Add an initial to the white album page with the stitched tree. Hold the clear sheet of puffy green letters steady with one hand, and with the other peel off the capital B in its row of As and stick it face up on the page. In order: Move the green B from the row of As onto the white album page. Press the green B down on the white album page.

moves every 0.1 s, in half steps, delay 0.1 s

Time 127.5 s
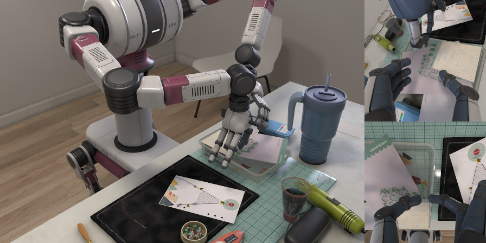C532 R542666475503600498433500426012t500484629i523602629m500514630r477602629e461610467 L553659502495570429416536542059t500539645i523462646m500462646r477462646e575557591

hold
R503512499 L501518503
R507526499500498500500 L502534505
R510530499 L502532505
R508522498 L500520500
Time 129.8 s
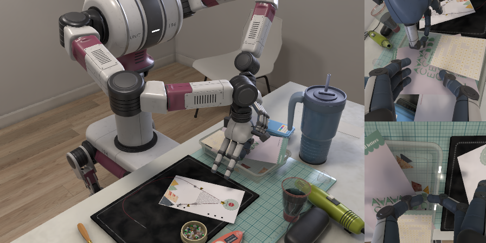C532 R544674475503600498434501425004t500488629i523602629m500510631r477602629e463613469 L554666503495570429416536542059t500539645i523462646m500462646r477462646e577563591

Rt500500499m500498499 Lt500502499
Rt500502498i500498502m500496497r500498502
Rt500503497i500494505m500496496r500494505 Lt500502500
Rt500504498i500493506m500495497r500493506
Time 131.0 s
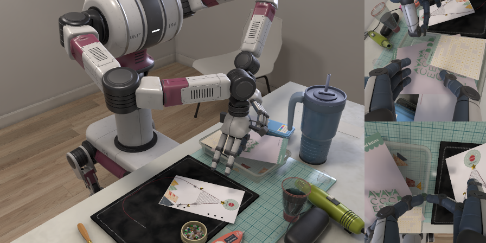C532 R537667468500600495442496419004t500488629i523590639m500509631r477590639e458609465 L553664504495570429416536542061t500540645i523462646m500462646r477462646e577561592

R435510440493482508500 L503434529t500499500
R438520442492482507500i500502499r500502499 L504428543
R445528450493480505500 L504428555
R456534460494480506500 L504436559
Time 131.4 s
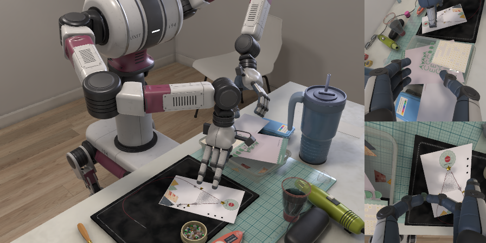C532 R523672455496599489456488411004t500488629i523589640m500509631r477589640e446609459 L554647514495570429416536541060t500540645i523462646m500462646r477462646e574548603

R470540472494484506500 L505452550
R484538484494486506500 L505466537
R492524493 L503482520
hold
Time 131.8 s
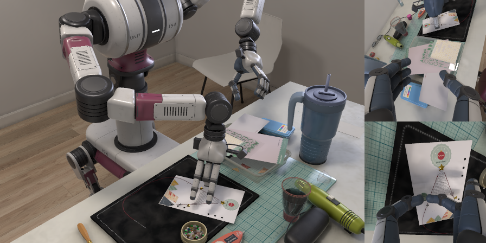C532 R519678452494599485464484408004t500488629i523589640m500509631r477589640e444611459 L555641521495570429416536542060t500540645i523462646m500462646r477462646e571541614

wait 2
L500500500
R500502500
R502512501
R504522502500498500500
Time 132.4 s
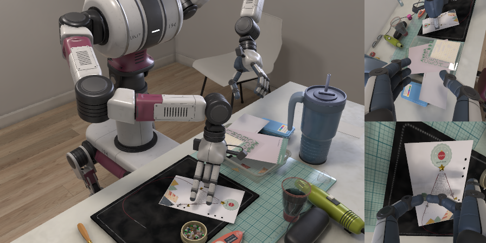C532 R519679452494599485464484408004t500488629i523589640m500509631r477589640e444612459 L555641521495570429416536542060t500540645i523462646m500462646r477462646e571541614

R502522501
R500516500
hold
hold
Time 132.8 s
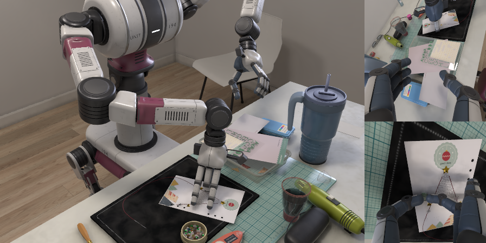C532 R520683452494599485465484408004t500488629i523589640m500509631r477589640e445613459 L555641521495570429416536542060t500540645i523462646m500462646r477462646e571541614

hold
Rt500502499i500501499m500497499r500501499
Rt500500501i500501500m500499500r500501500
Rt500498500m500502500
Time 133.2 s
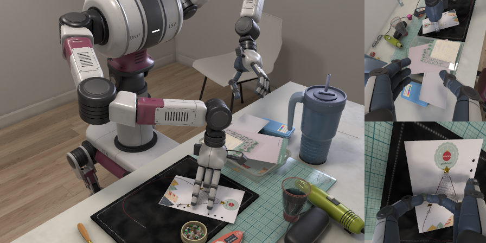C532 R520683452494599485465484408004t500488629i523588640m500509631r477588640e444613459 L555641521495570429416536542060t500540645i523462646m500462646r477462646e571541614

Rt500497500i500501499m500503500r500501499
Rt500496500i500502498m500505500r500502498
Rt500497500i500508495r500508495
Ri500510493r500510493
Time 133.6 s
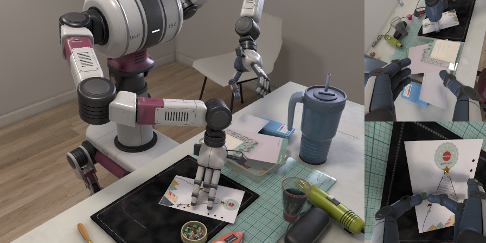C532 R520683452494599485465484408012t500484629i523593637m500514631r477593637e444613459 L555641521495570429416536542060t500540645i523462646m500462646r477462646e571541614

R500502500i500510492r500510492
R501498498i500507494r500507494
R500492496
R497490489
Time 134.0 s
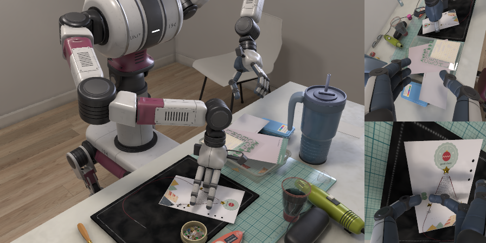C532 R520682452494599485465484408013t500484629i523601630m500514631r477601630e444613459 L555641521495570429416536542060t500540645i523462646m500462646r477462646e571541614

R490494481e490502497
R490500481i500501499r500501499
R496508491
R501510498
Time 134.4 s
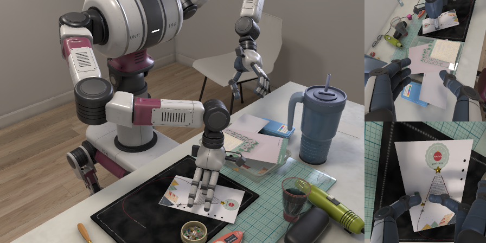C532 R518682448494599485465484408013t500484629i523602629m500514631r477602629e443613459 L555641521495570429416536542060t500540645i523462646m500462646r477462646e571541614

R500512500
R500510500
hold
hold
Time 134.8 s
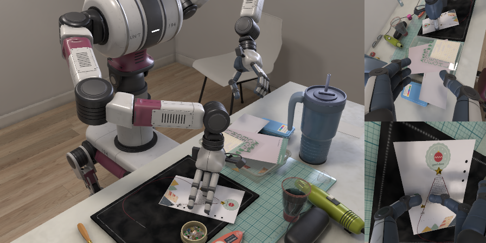C532 R519683448495599485465484408011t500485628i523602629m500514631r477602629e443613459 L555641521495570429416536542060t500540645i523462646m500462646r477462646e571541614

hold
Rt500498502
hold
Rt500497503
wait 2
R498492499t500489504m500507500
R498478499498500499500t500478503m500515500
R497466501496500486500t500473503m500518501
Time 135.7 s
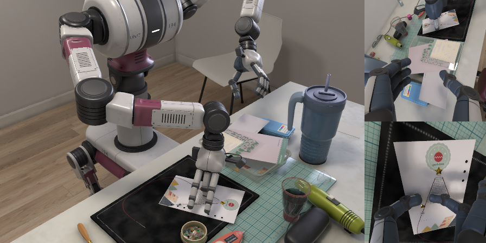C532 R518682448494599485465484408019t500481630i523602629m500517631r477602629e442612459 L555641521495570429416536542060t500540645i523462646m500462646r477462646e571541614

R494460503494502474500t500485501m500513501
R487456507495502468500t500495500
R484454512495502468500t500502499
R477456517495502468500e420498488
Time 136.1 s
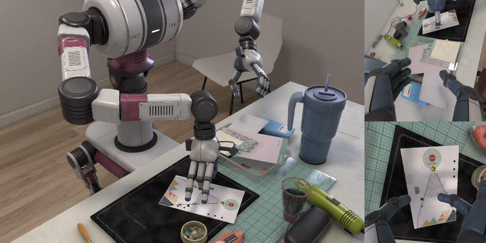C532 R517673449513597481461487409051t500463631i523602629m500532632r477602629e428610454 L555641521495570429416536542060t500540645i523462646m500462646r477462646e571541614

R472458521495500468500e415502493
R468464526495500468500
R467468528495502468500
R468474526495502468500
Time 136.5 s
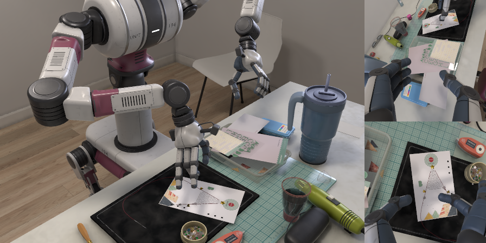C532 R511664454536590476458493410050t500465631i523602629m500533632r477602629e410610453 L555641521495570429416536542060t500540645i523462646m500462646r477462646e571541614

R469480524495500468500
R472486521495500472500
R479490518496500478500
R490496510498500487500
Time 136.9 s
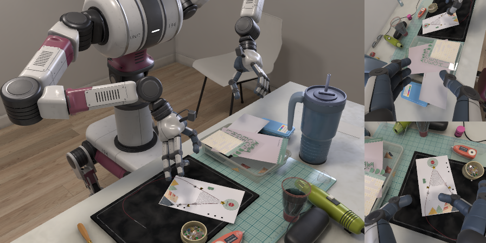C532 R505659460556578472456499410050t500465631i523602629m500533632r477602629e395610456 L555641521495570429416536542060t500540645i523462646m500462646r477462646e571541614

R496500503500500496500
hold
hold
hold
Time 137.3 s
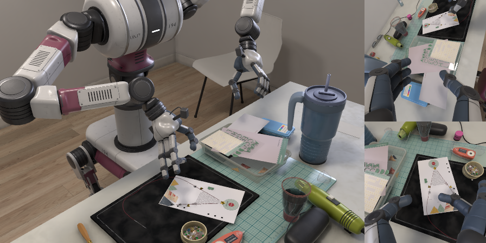C532 R505659460558577472456500410050t500465631i523602629m500533632r477602629e394610456 L555641521495570429416536542060t500540645i523462646m500462646r477462646e571541614

hold
hold
hold
hold
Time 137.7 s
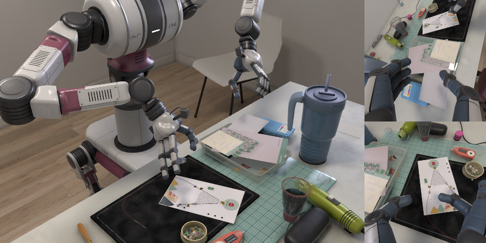C532 R505659460558577472456500410050t500465631i523602629m500533632r477602629e394610456 L555641521495570429416536542060t500540645i523462646m500462646r477462646e571541614

hold
hold
hold
hold
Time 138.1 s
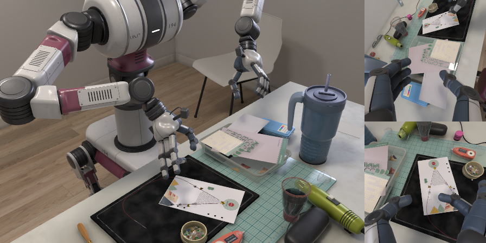C532 R505659460558577472456500410050t500465631i523602629m500533632r477602629e394610456 L555641521495570429416536542060t500540645i523462646m500462646r477462646e571541614

done
